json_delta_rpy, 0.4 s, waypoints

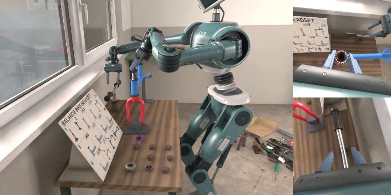R 578 -314 209, 10 45 -89, 97 -23 -1, 56. L 458 -31 367, 51 -27 -82, -45 -89 1, 39. Base. Camera 562 1264 662, -12 -93 -34, -99 14 -2

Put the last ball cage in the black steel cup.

{"right": {"position": {"x": -0.1, "y": 0.3, "z": 0.1}, "rotation": {"roll": -0.1, "pitch": 0.0, "yaw": -0.2}}, "left": {"position": {"x": 1.0, "y": -0.6, "z": -17.0}, "rotation": {"roll": 0.0, "pitch": 0.0, "yaw": 0.2}, "grip": 0.26}}
